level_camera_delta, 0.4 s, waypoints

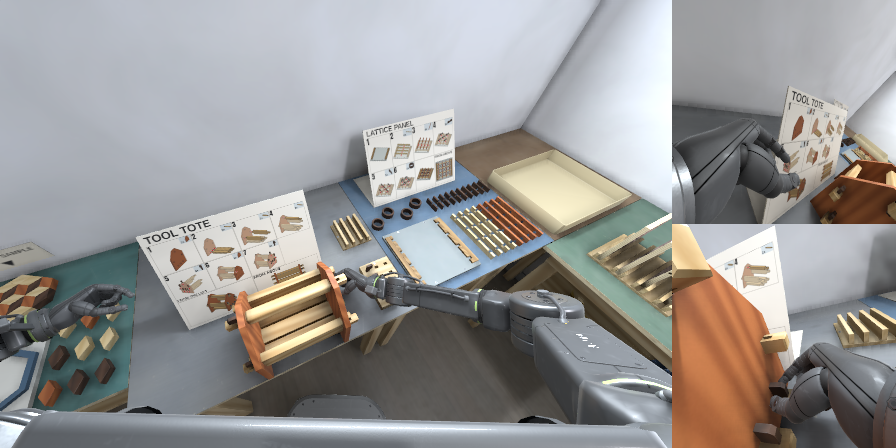R -9 688 309, -80 55 -25, -29 3 96, 6, tips 12 27 103, 13 54 105, 6 37 56, -8 33 50, -18 33 45. L -477 537 211, 94 32 6, 9 -9 -99, 8, tips 12 -25 105, 13 -53 105, 5 -36 62, -8 -33 56, -18 -33 50. Base. Camera 737, 0 78 63, 100 0 0

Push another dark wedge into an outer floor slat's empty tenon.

R512487503500500500507t501493501i500500501m500500505r499500504l500500503 L500500500500500500499t500500499i500500500m500500500r500500499l500500500 B500500500
